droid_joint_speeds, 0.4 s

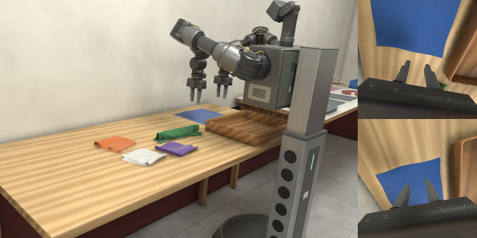R joints 110 16 -117 103 -65 14 83, 513 -134 927, -1 0 -100, -100 -5 1, 38. L joints 110 13 -118 104 -63 14 92, 503 109 928, 0 0 -100, -100 -4 0, 37. Torso joints 702. Base. Camera -769 1437 1346, 70 -66 -28, -67 -74 7

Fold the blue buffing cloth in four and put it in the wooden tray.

[-0.26, -0.15, -0.19, -0.43, 0.17, -0.08, -0.30, 0.65, -0.28, -0.21, -0.15, -0.42, 0.14, -0.09, -0.10, 0.66, 0.001, 0.000, 0.000, 0.000]
